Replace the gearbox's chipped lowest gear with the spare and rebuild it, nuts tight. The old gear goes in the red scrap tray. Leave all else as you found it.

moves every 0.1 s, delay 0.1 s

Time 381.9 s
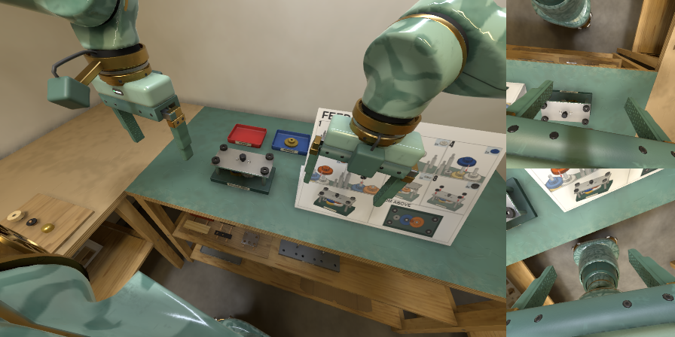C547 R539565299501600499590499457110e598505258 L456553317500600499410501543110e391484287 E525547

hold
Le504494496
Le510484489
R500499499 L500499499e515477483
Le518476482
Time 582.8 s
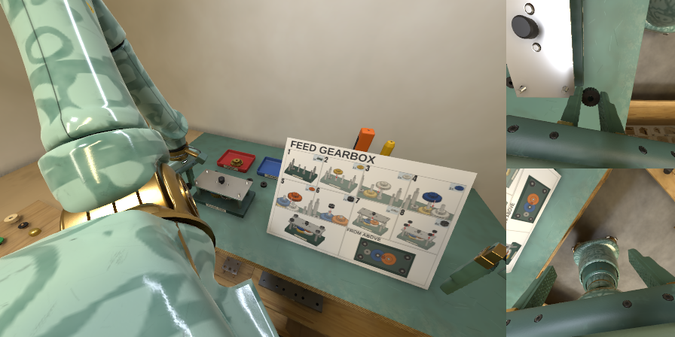C538 R572568258500600499546499411110e594508190 L446603360500600500451500413025e436484328 E562539

L507494514501445500500e498502502
L507495513500445500500e510499506
L506495512500449500500e520496508
L504497508501468500500
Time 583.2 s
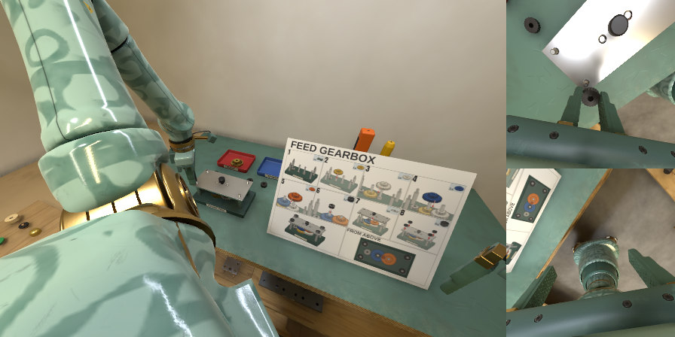C538 R572568258500600499546499411110e594508190 L449601365500600500531500405025e437484329 E562539

hold
hold
L499499499500500500500
L500499500
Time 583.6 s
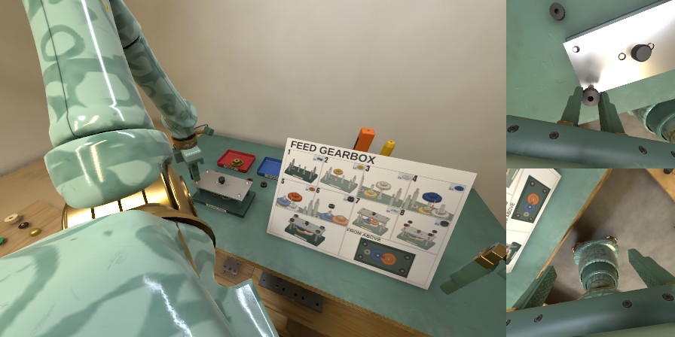C538 R572568258500600499546499411110e594508190 L450600368500600500557500418025e441483330 E562539

hold
L500500500
L501504499
L502508499
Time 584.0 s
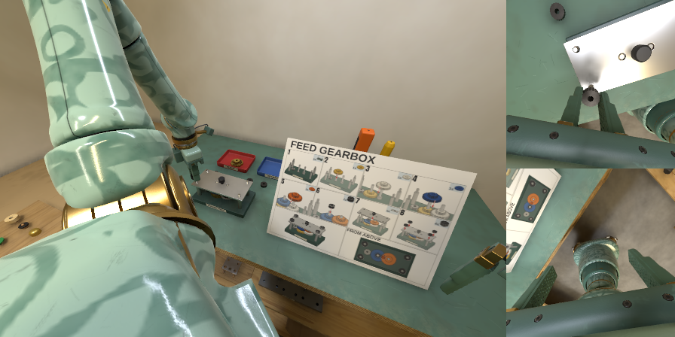C538 R572568258500600499546499411110e594508190 L450600368500600500557500418025e441483330 E562539

L501510500
L500509500
L500507499
L500504499
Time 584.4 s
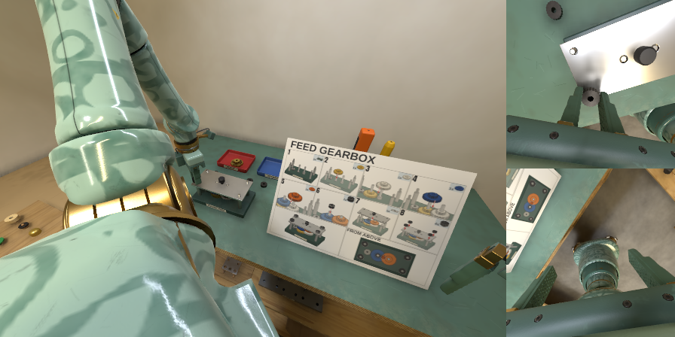C538 R572568258500600499546499411110e594508190 L451604368500600500557500418025e442486334 E562539

hold
hold
hold
L501503499500525500500
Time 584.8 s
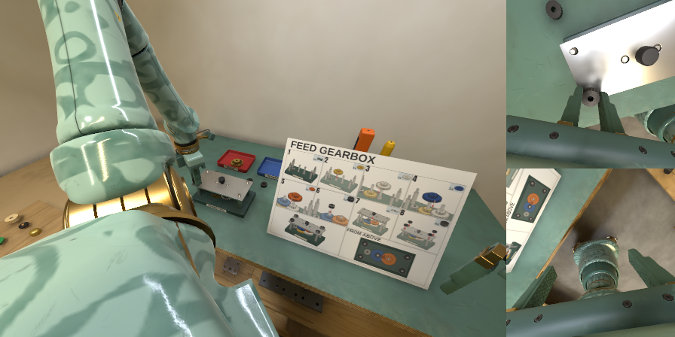C538 R572568258500600499546499411110e594508190 L451604368500600500557501418025e442486334 E562539

L501503499499549500500
L501503499499559500500
L501503499499560500500
L501503499499560499500
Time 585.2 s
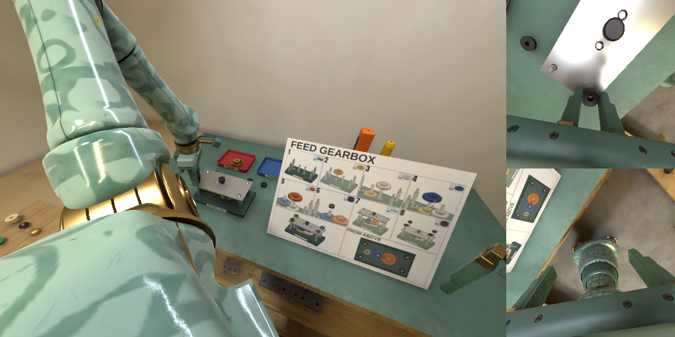C538 R572568258500600499546499411110e594508190 L451604368499600500491500400025e435488332 E562539

L501503499499560499500
L501503499499560500500
L501503499499560500500
L501503499499560500500e477520494
